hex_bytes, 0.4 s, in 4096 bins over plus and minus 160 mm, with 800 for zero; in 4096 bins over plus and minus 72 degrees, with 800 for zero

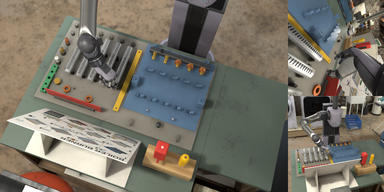R -111 1243 574, -13 96 -23, 86 0 -52, 27, tips 13 12 105, 12 67 105, 6 37 62, -9 34 55. Base. Camera 1344, 2 92 39, 100 -3 0

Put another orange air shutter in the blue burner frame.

690652A1982B69D84AA9C800800800800800800800800800800800800800800800
